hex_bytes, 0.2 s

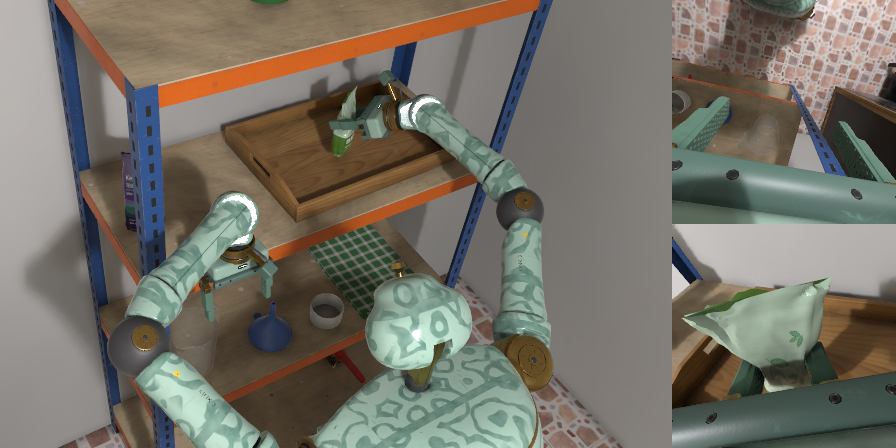R 131 1032 1408, -83 43 35, 39 1 92, 36. L -49 1142 952, 8 99 -11, -83 0 -55, 110. Camera 1157, 8 69 72, 99 -12 0

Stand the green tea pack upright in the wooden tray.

70A84A865800800800ACC800800800800800800000
